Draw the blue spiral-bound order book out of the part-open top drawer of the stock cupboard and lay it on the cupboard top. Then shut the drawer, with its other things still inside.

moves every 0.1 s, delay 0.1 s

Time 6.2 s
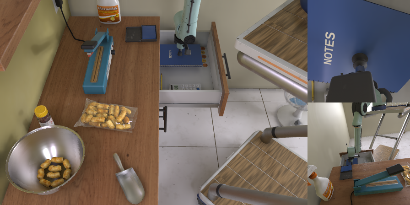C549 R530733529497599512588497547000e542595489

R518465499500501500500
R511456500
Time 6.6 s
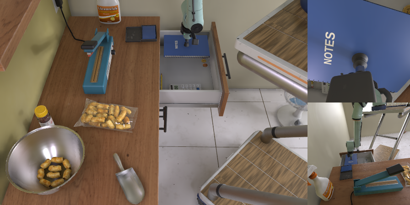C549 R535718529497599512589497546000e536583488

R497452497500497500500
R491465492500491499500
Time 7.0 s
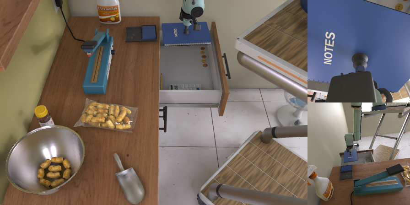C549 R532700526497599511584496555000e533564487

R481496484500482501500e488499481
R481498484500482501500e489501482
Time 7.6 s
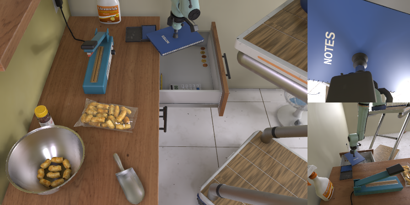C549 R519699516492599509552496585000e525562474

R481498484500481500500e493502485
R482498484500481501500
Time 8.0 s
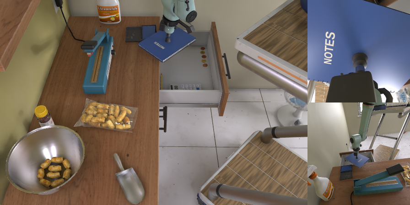C549 R511699509489599506525497597000e522563467

R481498484500482500500
R481498484500482500500
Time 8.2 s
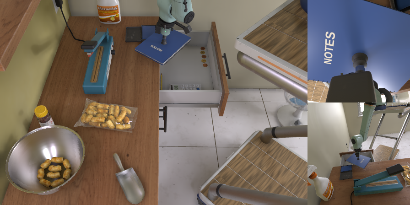C549 R506699505489599505511497599000e521563465

R481498484500481500500
R481498484500481501500e496502489
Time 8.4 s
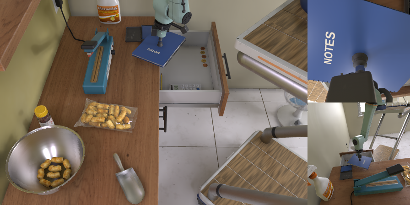C549 R502699502489599503497496600000e520563463

R482498485500482501500e496502489
R481498484500482500500e497502492
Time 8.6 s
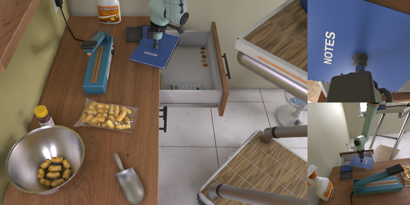C549 R497699497488599501479496598000e519563459

R478499483500482500500e498503494
R470502483500485500500e499508496
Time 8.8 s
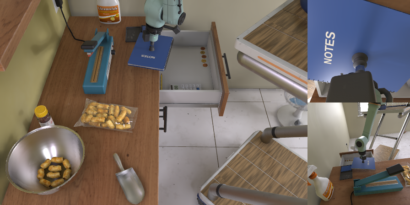C549 R492699494488599499465497594000e518564458

R466506484500489500500e499514494
R474512488500494501500
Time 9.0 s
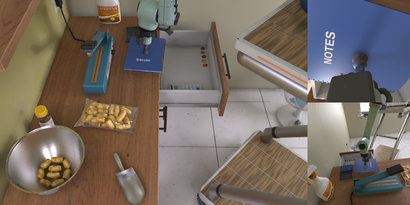C549 R486700491488599498458497591000e518565457

R485516493500497501500
R494514498
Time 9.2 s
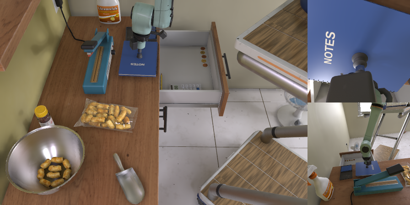C549 R481704488488599498455497589000e518570455

R498510500500500500530
R500505500
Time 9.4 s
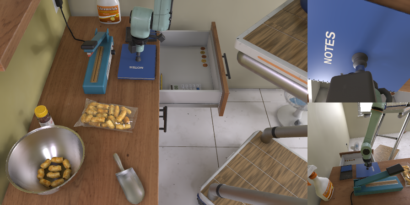C549 R480708488488599498454497589000e518574455

hold
hold
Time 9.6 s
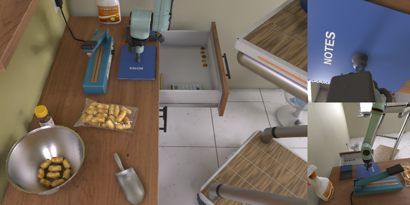C549 R480708488489599498454497589040e518576455

hold
hold
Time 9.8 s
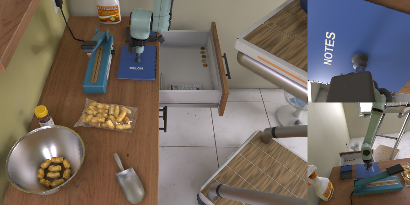C549 R480708488488599498454497589040e518576455

hold
hold
R502499501
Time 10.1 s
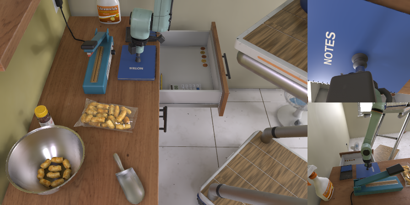C549 R480708488488599498454497589040e518576455

hold
hold
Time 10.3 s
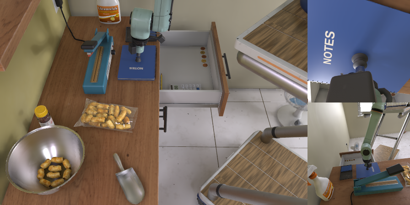C549 R480708488488599498454497589040e518576455

hold
R502491499
R505482500499500501500
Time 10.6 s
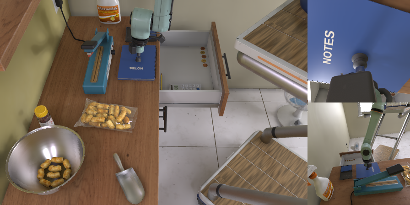C549 R480708488488599498454497589040e518574455

R515477502498503502500
R529478502497507504500e502469511
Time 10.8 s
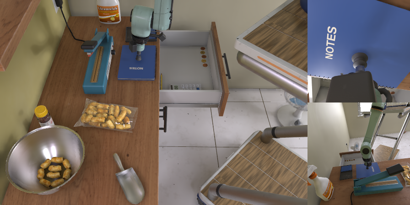C549 R481705488488599497454497589040e518571456

R541487502495511506500e500481501
R549497504494513507500e499497497
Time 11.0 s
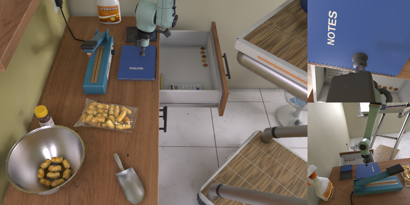C549 R487700489485599495459498591040e519564459

R551501506494514508500e501505502
R551502506493515508500e504507511
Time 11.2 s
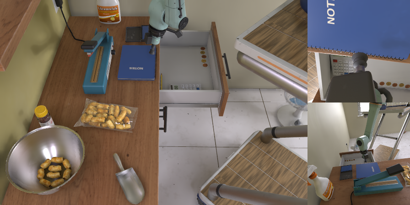C549 R498699490479597492469501595040e518563458

R551502506493515508500
R551502505493515508500
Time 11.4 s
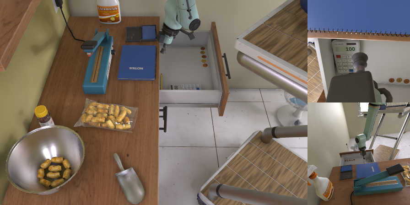C549 R512700492470595490482505598040e520565463

R551502505493515508500
R552502506493515508500e518514535
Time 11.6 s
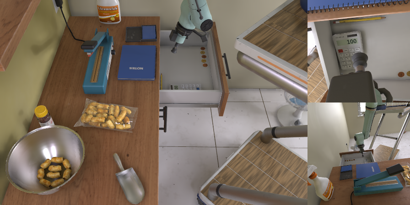C549 R524701493463592489494510599040e523568470

R552502505493514508500
R551502505493514508500
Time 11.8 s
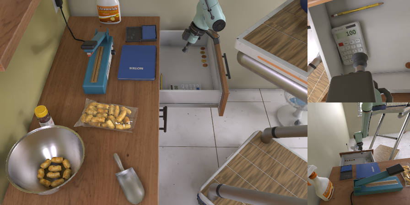C549 R532701495457590489502514599040e525569474

R551501505493515508500
R551502505493515508500e534520540
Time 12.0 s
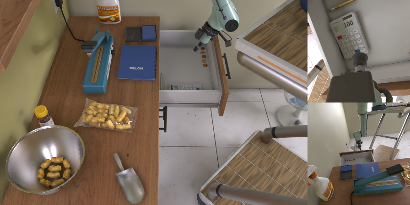C549 R544702496451586489512519597040e531573484

R551502505493514508500e538522538
R551503505493514508500e543522538
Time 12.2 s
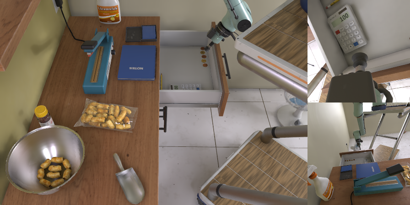C549 R558702497443582491524527593040e543580497

R548506505493514508500e546524535
R543512504493514508500e547527529
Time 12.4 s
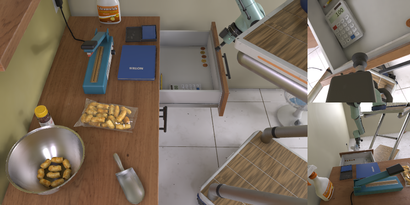C549 R569703499437578493532534588040e554585505

R531524503494512507500e543533519
R519535502496510506500e536538509
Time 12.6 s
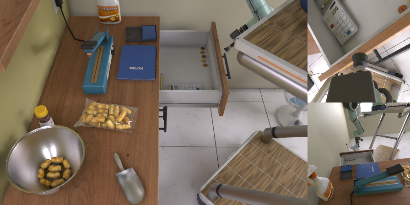C549 R578707500432573496539541583040e563592510

R507539500497508504500e528537500
R497538499497506503500e519533495
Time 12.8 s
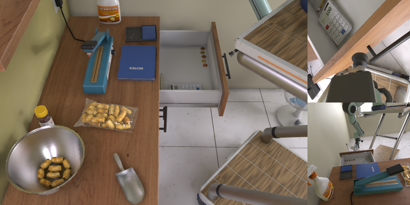C549 R581716500429570499543545578040e570601510

R488529500498504502500
R481519500499503501500
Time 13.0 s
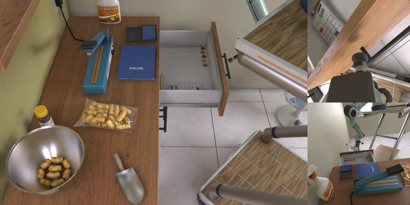C549 R580723500428569500545547576040e572605509

R478509500
R477502500
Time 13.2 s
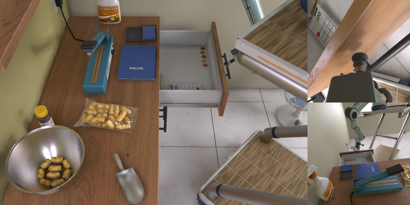C549 R576727501427568501546548575040e572608508

R471499501500500501500
R462499501
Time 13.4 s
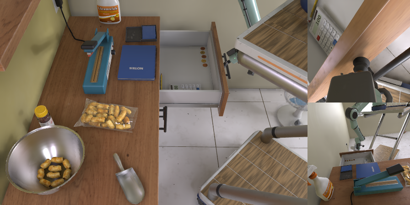C549 R572728501427568501546548574040e571607507

R455499500501500502500
R450499501501500503500e479494489
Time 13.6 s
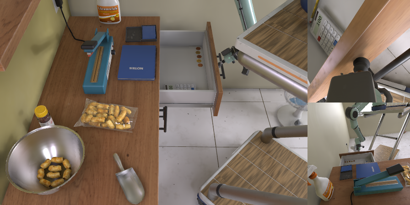C549 R563728501426567501546549574040e566605506

R448499501
R448499501500500502500
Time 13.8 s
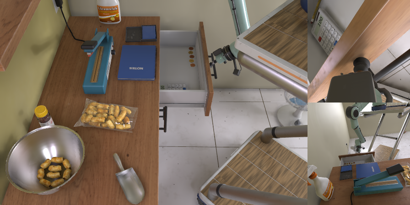C549 R555728501425566502545550574040e564605504

R448498500500500503500
R448498500
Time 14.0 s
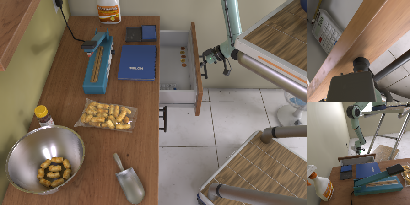C549 R544728501424565502545550574040e560604502

R448498501501499502500
R448498501501499503500
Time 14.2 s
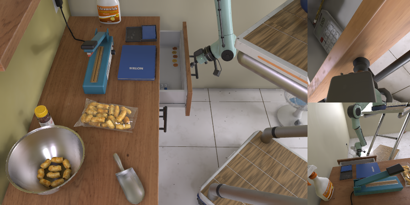C549 R534728501423564501544551574040e557603500

R451498501e484500485
R455498500500500502500e485501486
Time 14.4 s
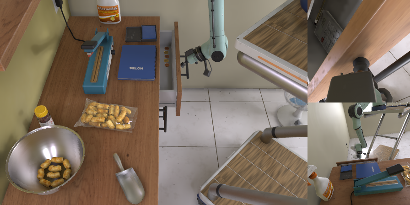C549 R523729502422562501542552574040e554603498

R463498500
R471498500
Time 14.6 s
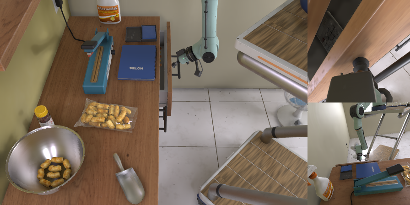C549 R514729502421561501542553574040e551604495

R477498500
R480497499
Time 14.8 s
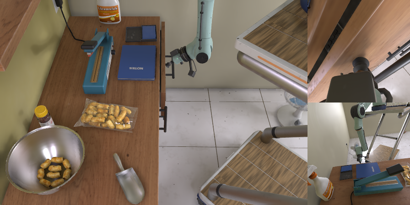C549 R508729502421561501541553574040e550604493

R483498499
R485498499
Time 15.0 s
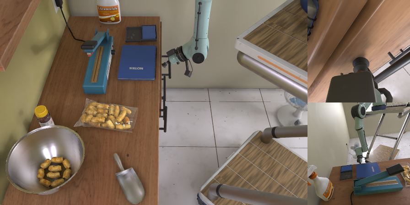C549 R504728502420561501541553574040e548604492

R487498500
R489498500
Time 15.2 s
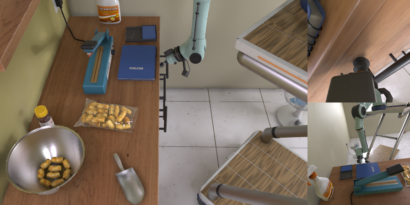C549 R502728502420561501541553574040e548604491

R492498500
hold
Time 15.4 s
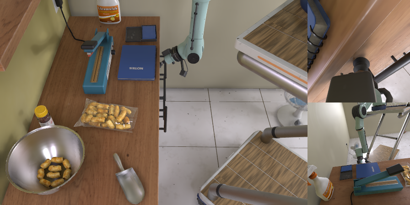C549 R500728502421561501541553574040e548604491

R495498499
hold
R496498499
R502496499
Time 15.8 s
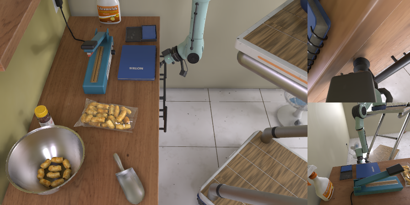C549 R500728502420561501541553574040e548604491

R511492499
R522487499
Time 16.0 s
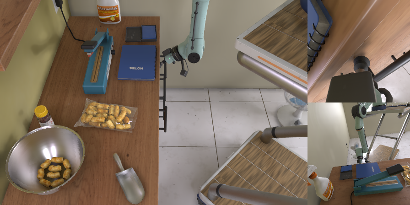C549 R502727502420560501541553574040e548602492

R531482499
R534476498
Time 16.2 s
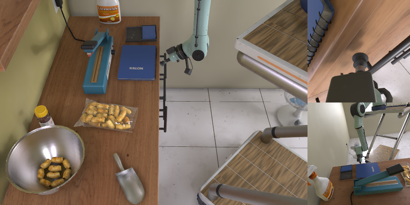C549 R507724502420561501541553574040e548601493

R533472499e502475514
R531472499
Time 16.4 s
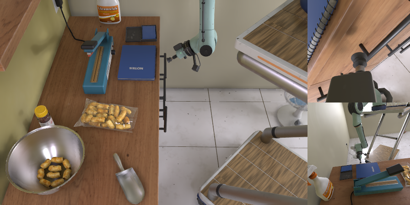C549 R517717502421561501541552574040e549592498

R527474499
R521480499
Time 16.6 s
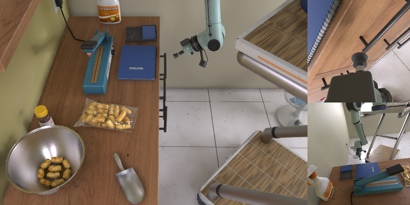C549 R521713501421561501542553574040e549590500

R513487499
R506494499
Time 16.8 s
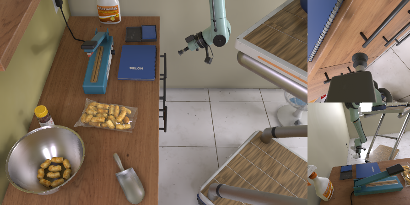C549 R525709501421561501542552574040e550585502

hold
hold
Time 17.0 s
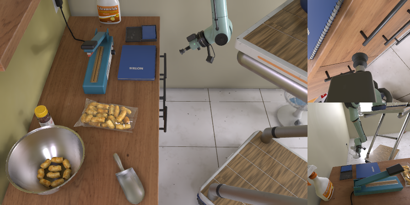C549 R526708501421561501541553574040e550584503

hold
hold
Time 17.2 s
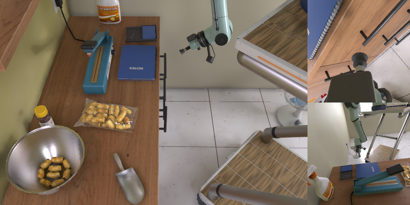C549 R526708501421561501541553574040e551584503

hold
hold
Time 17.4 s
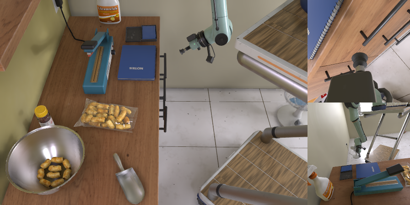C549 R526708501421561501541553574040e551584503

hold
hold
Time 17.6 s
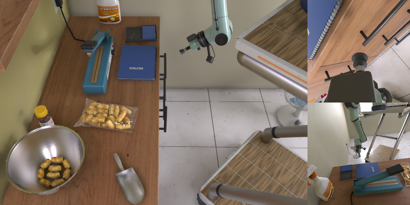C549 R526708501421561501541553574040e551584503

hold
R500499499
done
